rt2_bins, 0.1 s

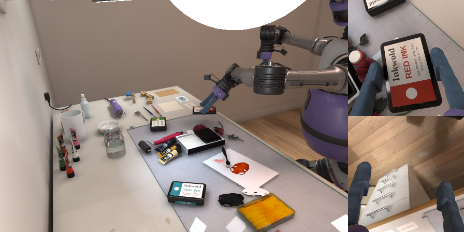R 370 -91 159, 0 0 -100, 0 100 0, 100. L 608 212 77, 64 20 -74, 29 -96 0, 73. Camera 278 1313 543, 37 -84 -40, -92 -38 -6

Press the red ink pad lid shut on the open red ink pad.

0 128 128 128 128 128 128 0 124 137 131 128 128 114 94
